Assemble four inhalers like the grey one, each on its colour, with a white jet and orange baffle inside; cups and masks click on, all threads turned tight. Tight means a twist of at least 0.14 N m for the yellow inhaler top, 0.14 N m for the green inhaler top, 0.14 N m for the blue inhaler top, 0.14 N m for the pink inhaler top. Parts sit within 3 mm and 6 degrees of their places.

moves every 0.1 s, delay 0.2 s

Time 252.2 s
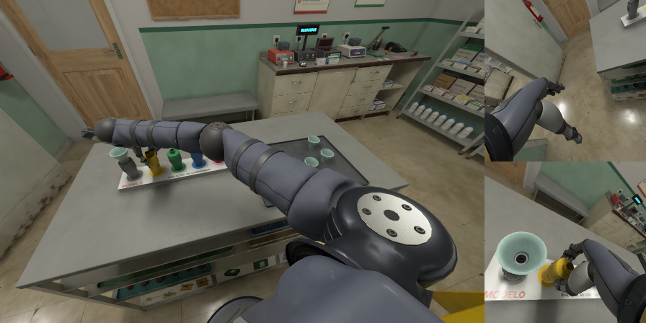C545 R409617374499600500515500599042t516518624i524575625m507574625r490543556l478542551e485565330 L355572204500600500565500424096t515512623i521394624m504394625r487393622l472396602e402578138 E459545

hold
hold
Rt501509499i499495499m500496499
R500500500t500501500i500499500m500499500
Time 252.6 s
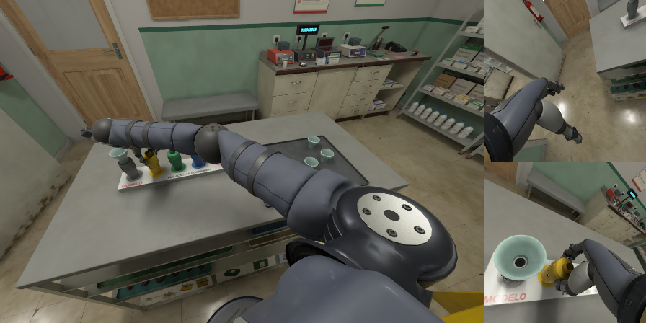C545 R408617374499600501515500599042t516518624i524575625m507574625r490543556l478542551e484565329 L355572204500600500565500424096t515512623i521394624m504394625r487393622l472396602e401578137 E459545

R500498500t500499500i500501500m500501500
R499497500499498499500t500497500i500502500m500502500
R499497500500488499500t500496500i500504500m500503500
R498497501501480500500t500494500i500506500m500507500r500499502l500499501
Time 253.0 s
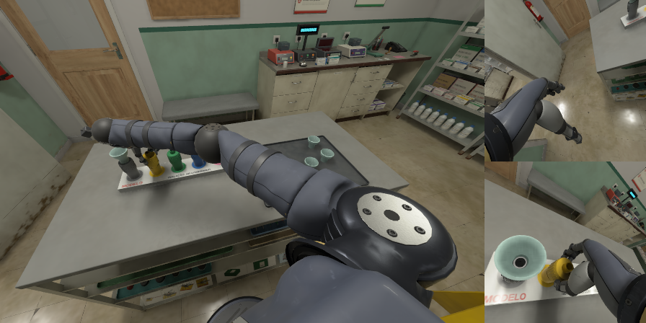C545 R408616374500600500512500599046t516516624i524577626m506576625r490543556l478542551e484564329 L355572204500600500565500424096t515512623i521394624m504394625r487393622l472396602e402578137 E459545

R493496510503483500500t500492500i500510500m500511500r500497503
R487493520505491500500i500507500m500509500r500498506l501498505
R485493520506495501500t500497500m500505500r500499504l501499504
R488495517507497501500t500504500r500500503
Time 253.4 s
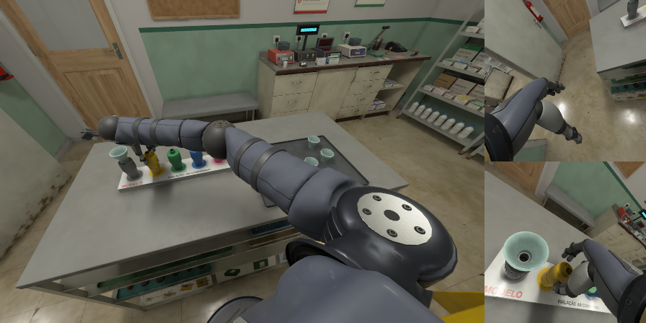C545 R405615378500600504492496600068t515503624i524586626m507586625r490540559l478540552e485564331 L355571204500600500565500424096t515512623i521394624m504394625r487393622l472396602e401578137 E459545

R496497518507497501500t498508500m500499500r500500502l500499505 L500500501
R504497519507497501500t497509500r500500502
R511499518505497501500t495510500r500500502
R516500515502497500500t491509500r500500502
